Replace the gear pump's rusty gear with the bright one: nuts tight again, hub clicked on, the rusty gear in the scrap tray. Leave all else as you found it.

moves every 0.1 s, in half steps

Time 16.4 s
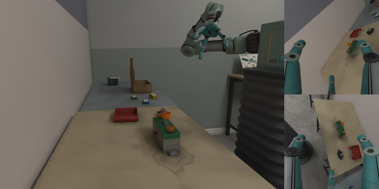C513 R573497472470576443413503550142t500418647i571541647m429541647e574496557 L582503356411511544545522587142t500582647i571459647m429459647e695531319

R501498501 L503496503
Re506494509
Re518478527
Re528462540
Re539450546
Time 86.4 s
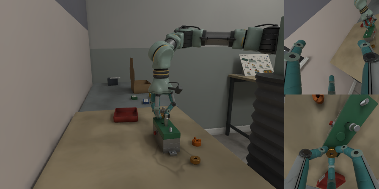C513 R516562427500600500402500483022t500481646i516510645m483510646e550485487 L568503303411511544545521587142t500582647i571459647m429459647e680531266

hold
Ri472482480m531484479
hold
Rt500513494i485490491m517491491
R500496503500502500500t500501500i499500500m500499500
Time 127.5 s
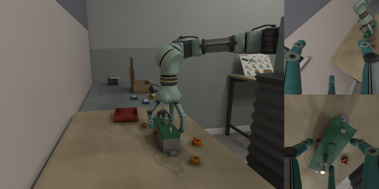C513 R521567412500600500598500517108t500438647i554531646m447531647e546498477 L568503303411511544545521587142t500582647i571459647m429459647e680531266

hold
hold
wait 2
R503498503t500506499i495497500m503498499
hold
Rt500505500i495497500m503498500
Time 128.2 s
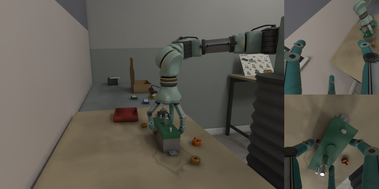C513 R521567412500600500598500517100t500443646i550529646m449529647e546499477 L568503303411511544545521587142t500582647i571459647m429459647e680531266

Ri495497500m505497500
Ri495497500
Rt500501500i495497500m504498500
Rt500503500i495497500m504498500
Rt500503500i496497500m504498500
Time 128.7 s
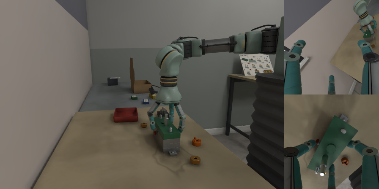C513 R521567412500600500598500517090t500445647i544526646m454526647e546499477 L568503303411511544545521587142t500582647i571459647m429459647e680531266

Rt500503500i501500500m504497500
Rt500504500m504497500
Rt500505500m504497500
Rt500505500m504497500
Rt500505500m504497500
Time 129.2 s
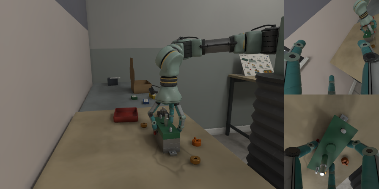C513 R521567412500600500598500518083t500452647i544526646m458525647e546499477 L568503303411511544545521587142t500582647i571459647m429459647e680531266

Rt500505500m500499500
Rt500502500i497498500m502498500
Rt500507499i490494499m509494498
Rt500512498i483490498m517489497
Rt500514497i484490497m518488496
Rt500518496i487489497m515487496
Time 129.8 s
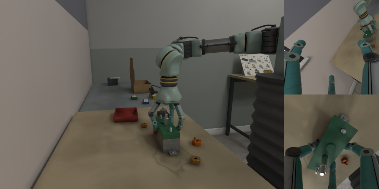C513 R521567412500600500598500518068t500454646i534523646m468523646e546499477 L568503303411511544545521587142t500582647i571459647m429459647e680531266

Rt500520496i491489498m510487497
R503494503t500517497i493488498m508486497
R506486503t500517497m508485497
R507474504
R506454503499500499500i494487498m507484497
R506438503
R504426501
